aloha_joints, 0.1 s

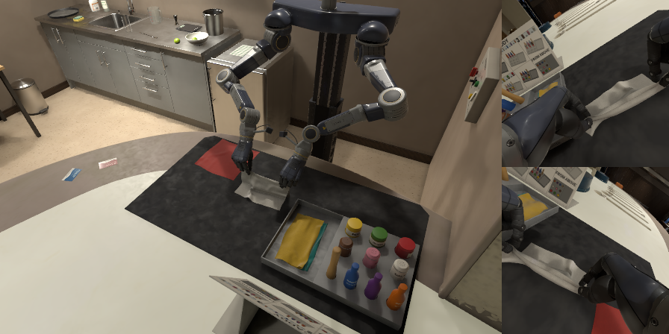R joints 36 57 -92 82 31 -53 61, 580 -88 73, 2 18 -98, 100 1 2, 0, tips 14 37 125, 18 50 125, 6 45 63, -10 43 56, -22 42 51. L joints 30 77 -114 82 38 -42 84, 580 79 74, 2 -17 -98, -100 2 -2, 0, tips 15 -40 123, 17 -54 124, 6 -45 63, -10 -43 56, -22 -42 51. Torso joints 789. Base. Camera 1401 453 989, -62 -40 -67, -51 86 -4
[0.522, 1.344, -1.983, 1.426, 0.672, -0.731, 1.474, 0.00, 0.015, -0.040, 0.123, 0.017, -0.054, 0.124, 0.006, -0.045, 0.063, -0.010, -0.043, 0.056, -0.022, -0.042, 0.051, 0.630, 0.995, -1.598, 1.431, 0.536, -0.932, 1.061, 0.00, 0.014, 0.037, 0.125, 0.018, 0.050, 0.125, 0.006, 0.045, 0.063, -0.010, 0.043, 0.056, -0.022, 0.042, 0.051, 0.789, 0.000, 0.000, 0.000]

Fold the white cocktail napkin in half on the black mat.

[0.545, 1.318, -2.000, 1.472, 0.605, -0.750, 1.523, 0.00, 0.017, -0.054, 0.117, 0.019, -0.039, 0.118, 0.006, -0.045, 0.063, -0.011, -0.044, 0.055, -0.021, -0.041, 0.052, 0.667, 0.965, -1.630, 1.477, 0.498, -0.942, 1.079, 0.00, 0.017, 0.059, 0.117, 0.020, 0.031, 0.116, 0.006, 0.045, 0.063, -0.010, 0.043, 0.056, -0.021, 0.041, 0.052, 0.789, 0.000, 0.000, 0.000]
